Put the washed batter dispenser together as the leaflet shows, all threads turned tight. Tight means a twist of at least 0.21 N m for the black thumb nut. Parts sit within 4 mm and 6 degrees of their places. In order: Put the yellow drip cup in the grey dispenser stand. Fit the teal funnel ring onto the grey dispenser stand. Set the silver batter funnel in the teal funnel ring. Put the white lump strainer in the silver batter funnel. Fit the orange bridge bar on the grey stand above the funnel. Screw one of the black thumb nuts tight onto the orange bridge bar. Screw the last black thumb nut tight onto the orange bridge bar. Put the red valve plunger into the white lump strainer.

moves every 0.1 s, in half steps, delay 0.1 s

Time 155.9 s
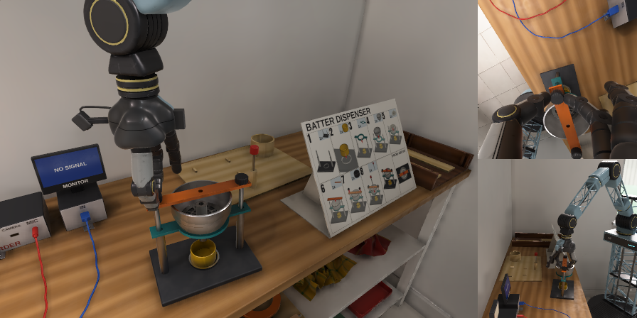C528 R461574358500600500500500600021t500476675i530595676m500520678r470595676e550435334

R502500499500594497500
R503498498499594498500
R504498499500596500500
R504498499502594499500
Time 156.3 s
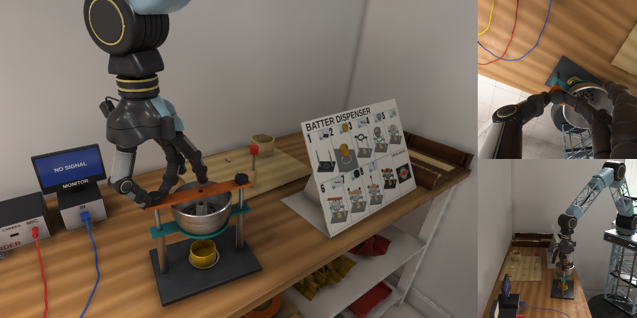C528 R461574358500600499572501570021t500476675i530595676m500520678r470595676e547435324

R503498498500586497500
R502498499500574497500
R503498500500546500500
hold
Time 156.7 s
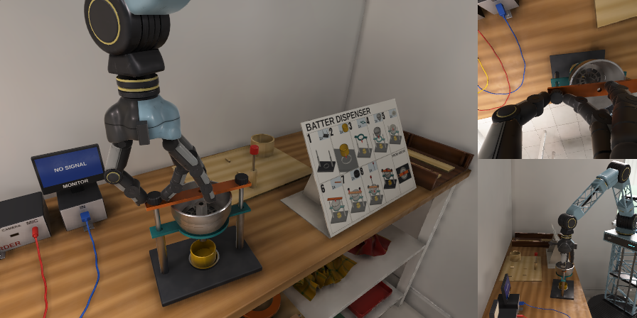C528 R461574358500600500598500517021t500475675i530595676m500520678r470595676e545436317

hold
Rt500511496m500485494
R503494500t500504499m500494498
R503490500t500499500m500501500
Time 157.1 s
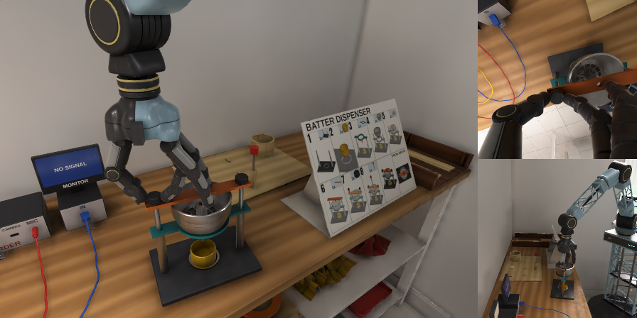C528 R461574358500600500599500514021t500475676i530595676m500520678r470595676e545436317

R503488500500494500500
R502488499500470500500m500501500e510492517
R500492500500442500500t500500499m500501500
R500498503500420500500t500498500m500503500
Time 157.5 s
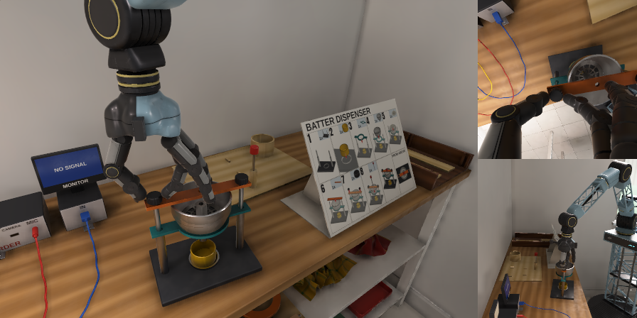C528 R461572358500600500597500523024t500473676i530595676m500521678r470595676e546435318

R500500500498408501500t500496500i500512494m500506500r500512494
R500500500498406501500i500519490m500506500r500517491
R500500503500406503500i500518489r500517490
R498500501500404503500i500512491r500516489
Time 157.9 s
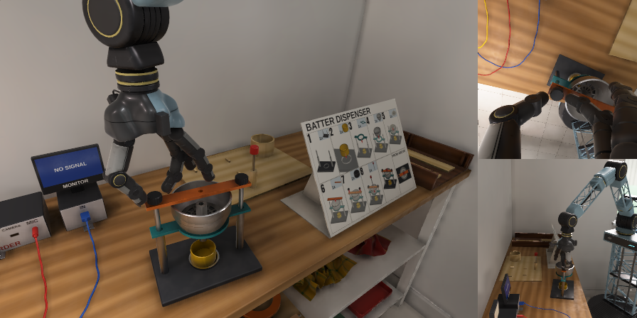C528 R461572358501600500564500577032t500471676i530606671m500526678r470604672e549434325

R500500500498404501500i500507495r500514490
R500500500500406500500i500508494r500510492e511502544
R498500501500406500500
R498498501498404501500i500505496r500503498
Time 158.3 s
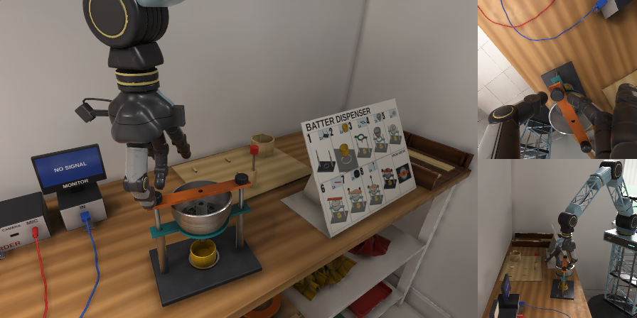C528 R461572358500600500489500599035t500470676i530617664m500528678r470623659e552434336

R499500498498404501500i500505496
R499500498498406501500i500505495
R499500498500406500500
R500500500500406500500i500505496
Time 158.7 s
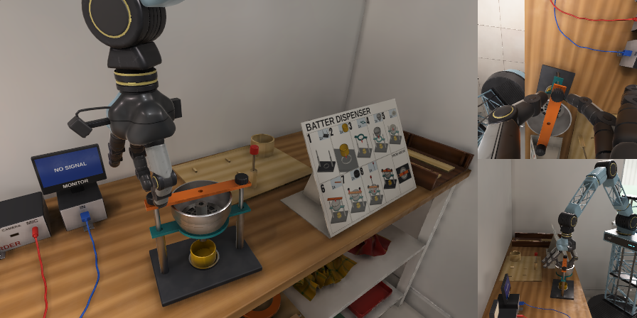C528 R460572358500600500433500574035t500470676i530621660m500528678r470624658e553435342

R500500500498406501500r500502498
R500500500498406501500
R500500500498404501500
R500500497500404500500e511512544
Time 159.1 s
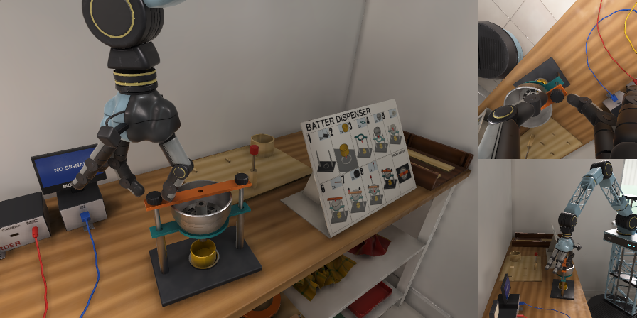C528 R460572358500600500400500503035t500470676i530623658m500528678r470623659e556437352

R500500497500406500500i500502498
R500500500498406501500
R500500500498406501500
R502500499500404500500
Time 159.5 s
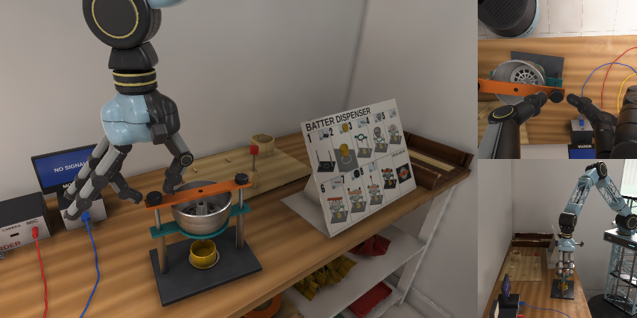C528 R460573357500600500422500437035t500470676i530623658m500528678r470623659e558440361

R502500499500404500500
R502500499500406500500
R501502502498406501500e512524546
R500500500498406501500
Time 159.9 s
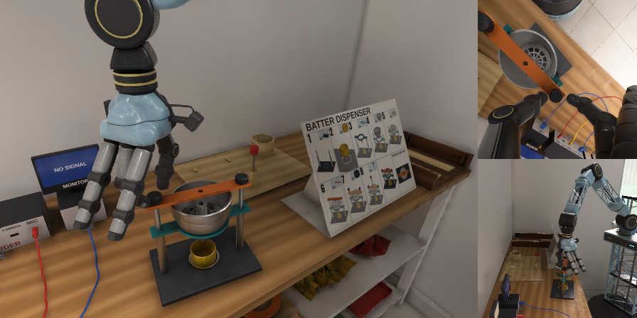C528 R461573357501600500474500404035t500470676i530623659m500528678r470623659e560443367

R501500502500406500500
R500500500501404502500
R500502500500406500500e509530546
R501502502500408500500
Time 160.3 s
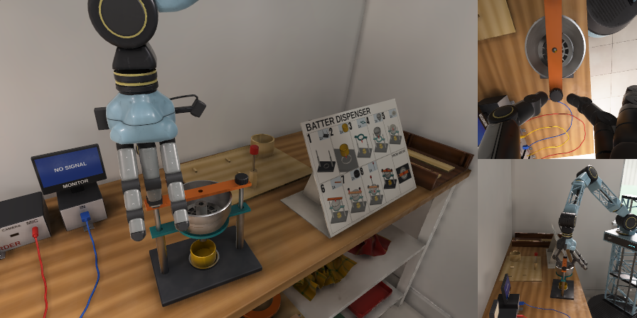C528 R461573357500600500551500414035t500470676i530623659m500528678r470623659e562450378

R501504502498410501500
R502506499498418501500
R500508500500430500500
R501508502500458500500
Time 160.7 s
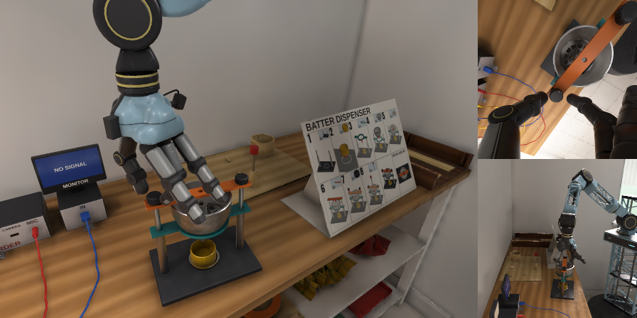C528 R461574358500600499592500462035t500470676i530623659m500528678r470623659e563456386

R500502500
hold
hold
R500502500500500500500t500501500i500502498m500499500r500502498
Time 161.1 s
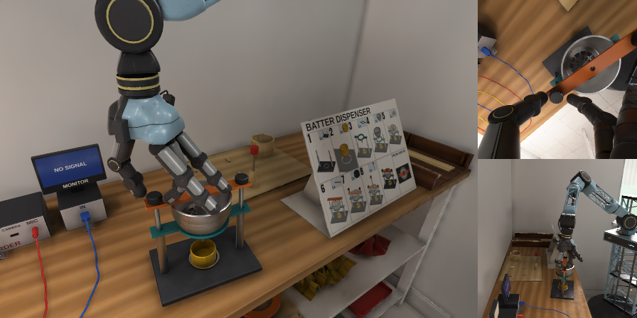C528 R461574358500600499596500473035t500470676i530623659m500528678r470623659e563457387

R500502500t500505500m500495500
R500502500t500508500m500492500
R500502500500506500500t500501500m500499500
R502500499500530500500t500503499i500501499m500495498r500501499
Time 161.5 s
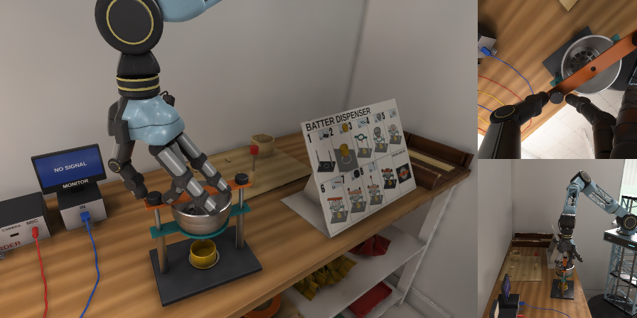C528 R461575358500600499596500473025t500474676i530622659m500523678r470622659e563457386

R500500497500558500500t500507497i500498502m500489495r500498502e496482481
R500498497502578499500t500513496i500494505m500482493r500494505
R500500500502586499500t500512496i500492506r500492506
R500498500500592500500t500513496i500492506m500484495r500492506
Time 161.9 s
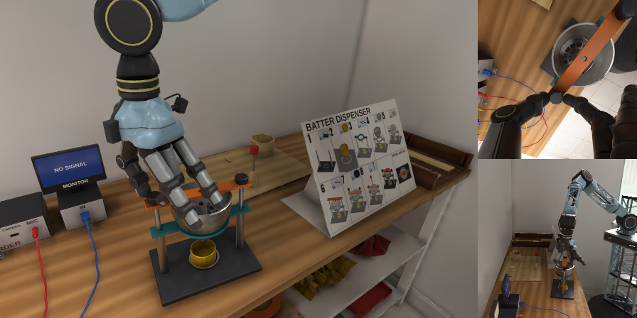C528 R461575357500600500575500433022t500475675i530617663m500520676r470617663e562451380

R502498499500594500500i500494504r500494504e493476465
R502498499500594500500i500498501r500498501
R502500499499596498500m500484494
R502498499499596498500
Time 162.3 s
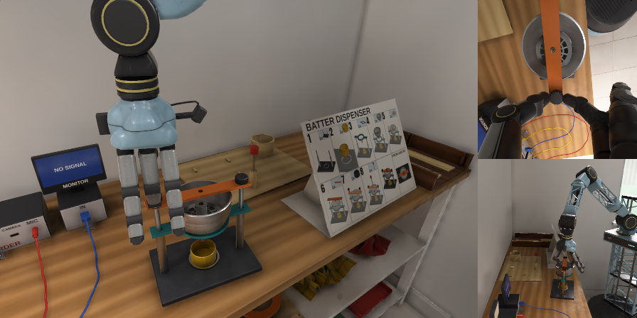C528 R461575357500600500514500401021t500475675i530605672m500519677r470605672e560446372

R502500499500596500500
R502500499502594499500
R502500499500594497500
R502500499499596498500i500504497r500504497e489484463
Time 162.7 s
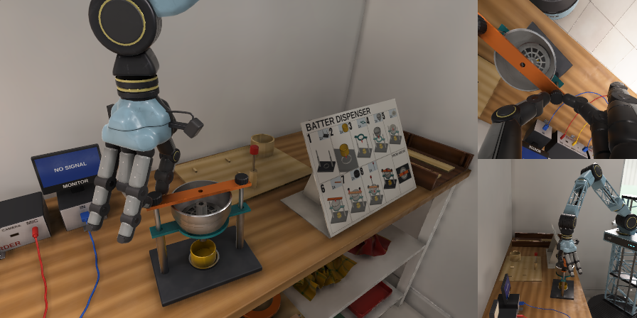C528 R460575358500600500446500416021t500475675i530603673m500520677r470603673e558441363

R502498499500596500500
R502500499502596499500
R502500499502594499500
R502500499499594498500
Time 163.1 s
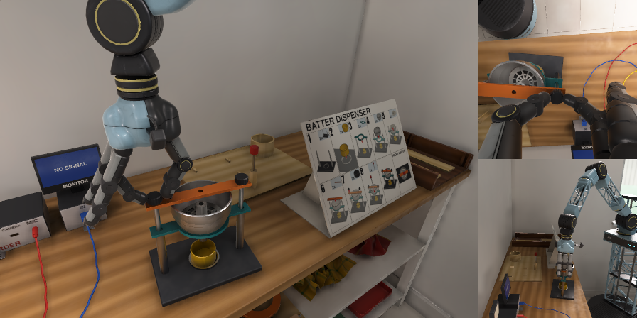C528 R460575358500600500404500472021t500475675i530601674m500520677r470601674e556438354

R502500499499596498500e492492466
R502498499502596499500
R502498499502596499500
R503500498500594500500
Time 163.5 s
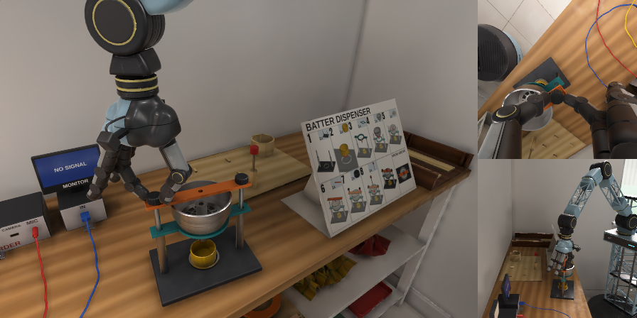C528 R460574358500600500406500533021t500475675i530601674m500520677r470601674e554437348

R502500499499594498500
R503498498499596498500
R500500497500596497500
R502500499502594499500
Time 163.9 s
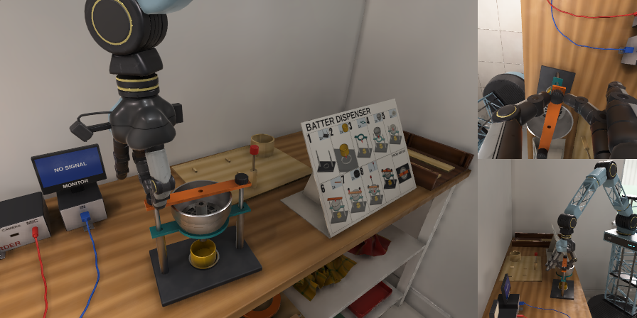C528 R461574358500600499459501591021t500476675i530601674m500520677r470601674e551435337

R502500499502594499500e492498466
R503498498500596500500
R502500499499596498500
R502500499500594497500
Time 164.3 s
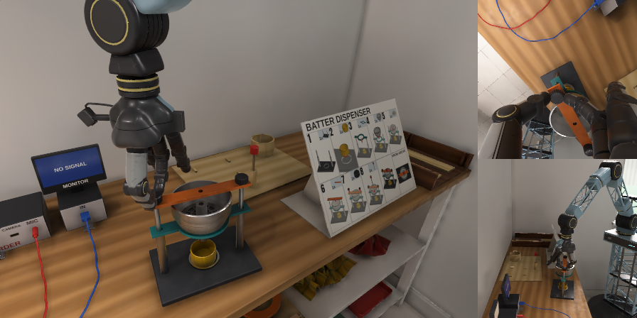C528 R461574358500600500528501596021t500476675i530601674m500520677r470601674e549435330

R503500498502594499500
R503498498502596499500
R503498498500594500500
R502500499499586498500
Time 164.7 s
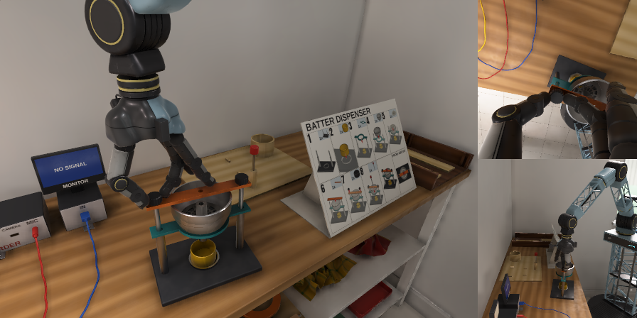C528 R461574358500600500584500554021t500475675i530601674m500520677r470601674e547436321

R503498500500572497500
R503500500502542499500
hold
hold
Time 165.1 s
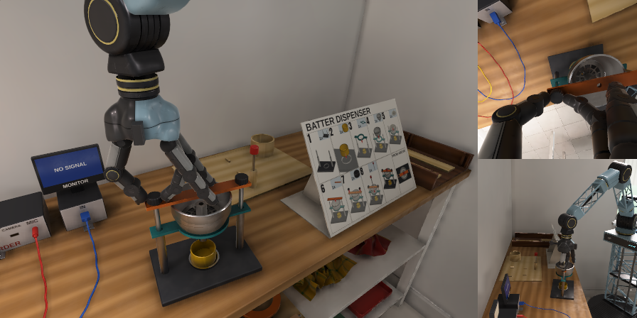C528 R461574358500600500599500514021t500475675i530601674m500520677r470601674e545436316

hold
R503496500t500509497i500505497m500487496r500505497
R503494500t500503499i500502499m500496499r500502499
R503492500t500499500i500501500m500501500r500501500
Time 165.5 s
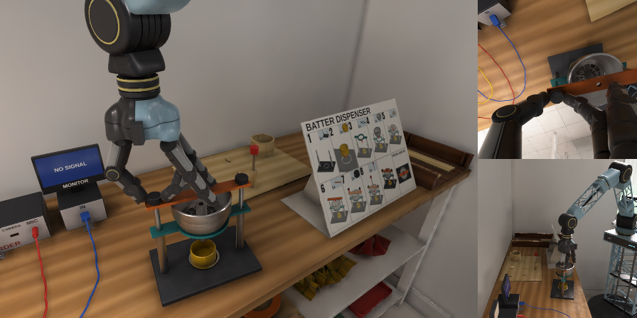C528 R461574358500600500599500514022t500475676i530602674m500520677r470602674e545436316

R503490500500494500500i500499500r500499500
R501490502500470500500
R500492500500442500500t500499500m500501500
R498496501498420501500t500497500i500505497m500505500r500505497e513492540
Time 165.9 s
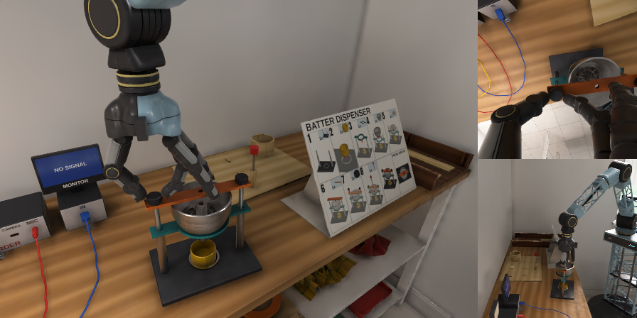C528 R461572358500600500594500535024t500473676i530601674m500521677r470601674e547435318

R500498500498408501500i500509495m500506500r500509495
R500500503498406501500i500514491m500505501r500514491
R500502500500406500500i500513491m500503501r500513491
R500500500500404500500t500499500i500508494m500502501r500508494
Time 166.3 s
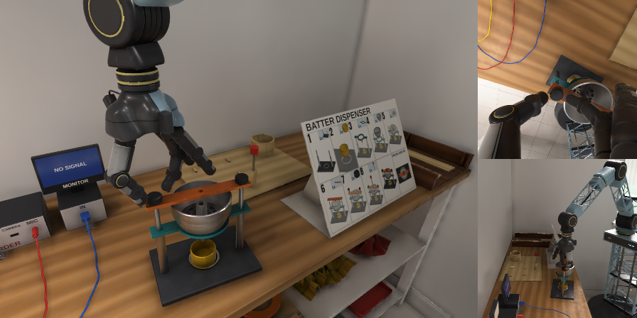C528 R461572358500600500557500582032t500471676i530612667m500526678r470612667e549434325

R498500501498404501500i500506495r500506495
R498500501498406501500i500505495r500505495
R500500500498406501500i500505496r500505496
R499500498498404501500e514502545
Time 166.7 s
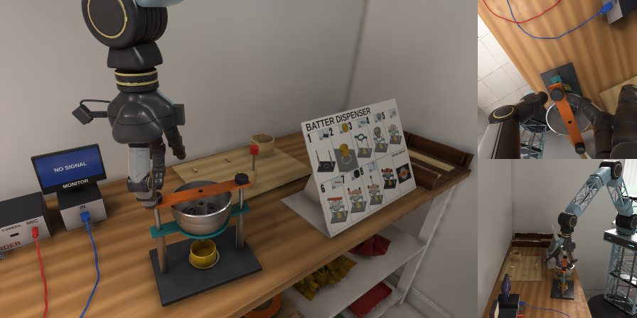C528 R461572358501600500489500599034t500470676i530618663m500527678r470618663e551434333

R499500498498404501500
R498500501498406501500i500505496r500505496
R499500498498406501500i500504496r500504496
R499500498498406501500
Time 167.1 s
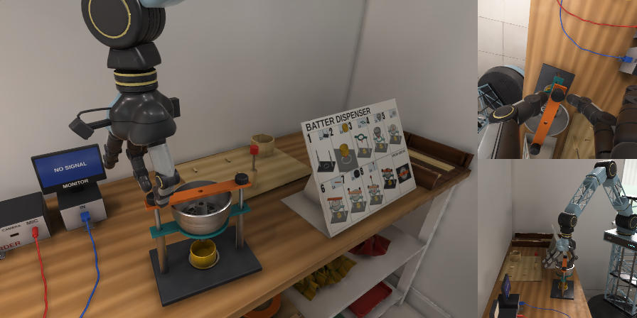C528 R460572358500600500421501561034t500470676i530623659m500527678r470623659e554435344

R500500500501406502500
R500498500501404502500
R500498497498404501500e512512546
R500500500497406500500
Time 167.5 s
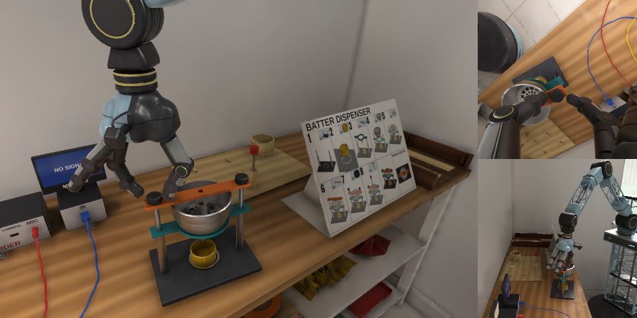C528 R460572357500600500400500494034t500470676i530625657m500527678r470625657e556437352

R501502502500406500500
R500500497501406502500
R500500497500404500500
R501500502500404500500
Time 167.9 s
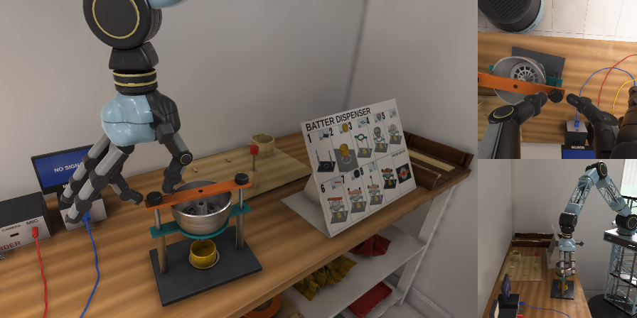C528 R460572357500600500422500437034t500470676i530625657m500527678r470625657e558439358

R501502502498406501500e512520549
R502498499498406501500
R503500500500406500500
R500500500500406500500
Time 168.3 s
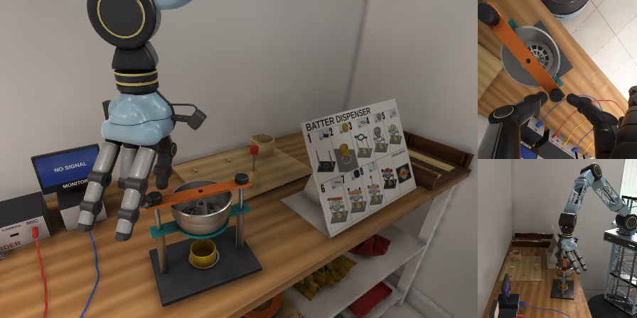C528 R461573357500600500483500402034t500470676i530625657m500527678r470625657e560443367

R502500499500406500500
R501500502500404500500
R501502502500406500500e509532546
R500504500500408500500
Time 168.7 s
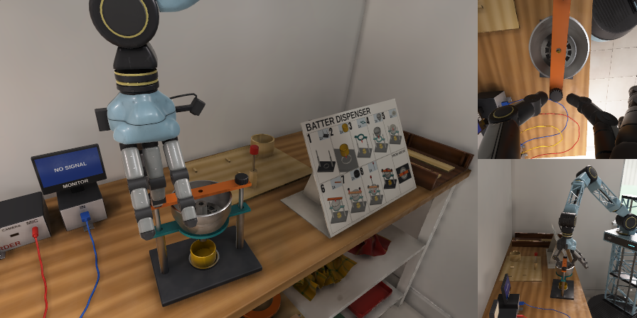C528 R461573357500600500558500419034t500470676i530625657m500527678r470625657e562449378

R501506502498410501500
R500508500498418501500
R500508500500430500500
R500506500500458500500
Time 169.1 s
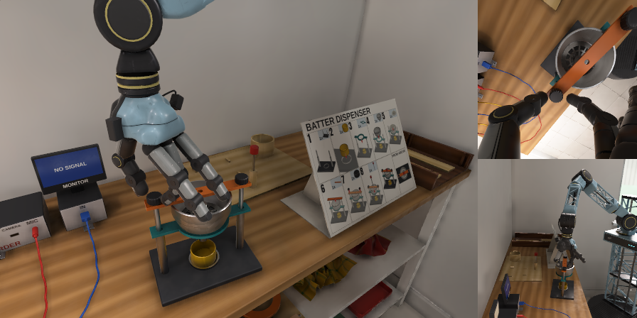C528 R461574357500600499592499462034t500470676i530625657m500527678r470625657e563454384

R500502500
hold
hold
Rt500502500m500498500
R500502500t500505500m500495500
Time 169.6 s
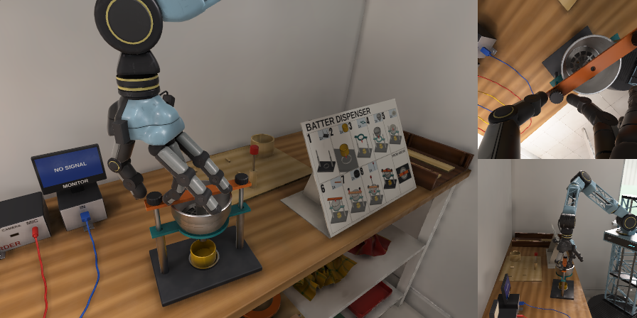C528 R461575358500600499596499473034t500470676i530625657m500527678r470625657e563456386

Rt500509500m500495500
R500502500500504500500t500505500m500495500
R502500499500528500500t500499500m500495500
R500500497500558500500t500502499m500498499e497480480
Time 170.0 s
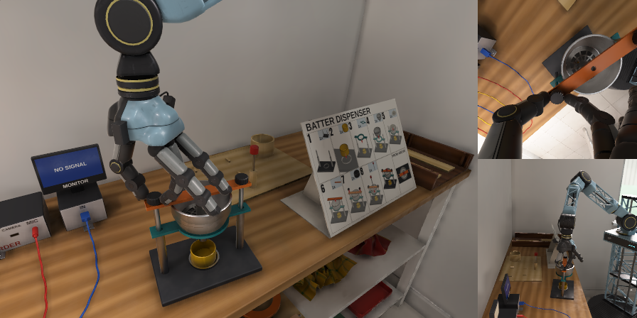C528 R461575358500600499594499465025t500474676i530625657m500522678r470625657e563456385

R500500497502578499500t500508498i500497503m500492497r500497503
R500500500502588499500t500514496i500493506m500485494r500493506
R502498499500592500500t500516494i500493506m500481492r500493506
R502498499500594500500i500492506r500492506e495476466
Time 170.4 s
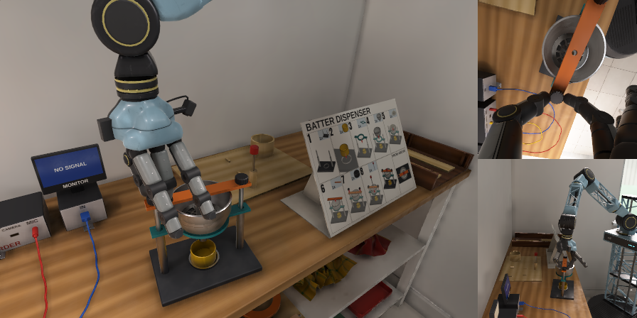C528 R461575357500600500562500422022t500475676i530620661m500521678r470620661e561451380

R502498499499594498500i500492506m500482493r500492506
R502498499499596498500t500514495i500492506r500492506
R502498496500596500500i500492505r500492505
R502498496502596499500i500492505r500492505
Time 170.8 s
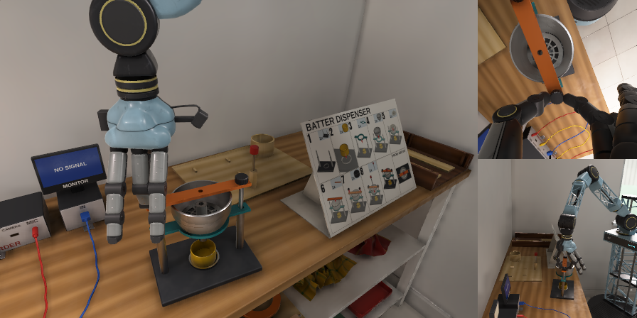C528 R460575358500600500487500401021t500475676i530610668m500520677r470610668e559445369

R502498499500594500500i500492505r500492505
R500498497499594498500i500492505r500492505
R503500498499596498500i500493504r500493504
R500500497500596500500e489484463
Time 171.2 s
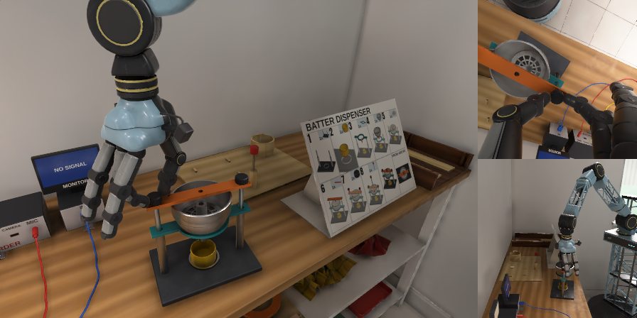C528 R460575358500600500426500433021t500476676i530600674m500521677r470600674e557440360

R502498496500596500500
R502500496499596498500
R500500497499594498500t500514495i500498501m500481493r500498501
R500498497500594500500
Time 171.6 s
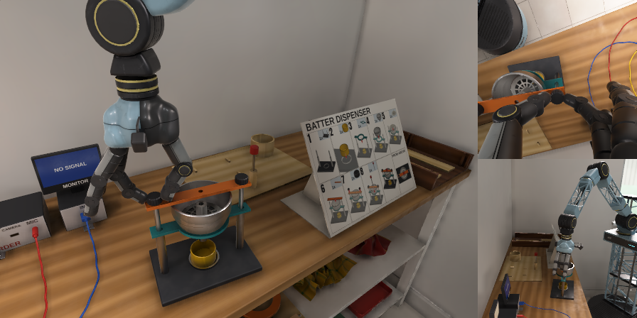C528 R460575358500600500401500490021t500476676i530599675m500521678r470598675e555438354

R500498497500596500500
R500498497502596499500
R500498497500596497500e491496464
R502498499499596498500
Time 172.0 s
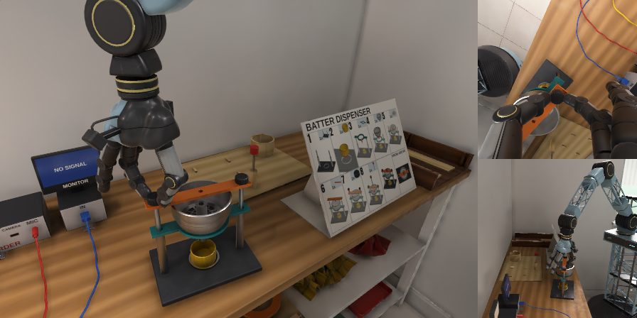C528 R460575358500600500423500564021t500476676i530597676m500521678r470597676e553436343

R502498499500596500500
R500498497500594500500
R500498497500594500500
R502498499499596498500
